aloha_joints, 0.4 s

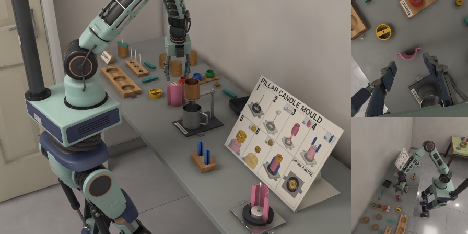R joints 31 41 45 113 -32 30 -29, 511 94 160, 12 21 -97, 87 -49 0, 67. Torso joints 419. Base. Camera -647 -1303 1078, 54 66 -53, 77 -64 -2
[0.539, 0.715, 0.777, 1.977, -0.565, 0.532, -0.513, 0.48, 0.419, 0.000, 0.000, 0.000]

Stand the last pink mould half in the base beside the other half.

[0.535, 0.721, 0.769, 1.979, -0.570, 0.518, -0.511, 0.48, 0.419, 0.000, 0.000, 0.000]
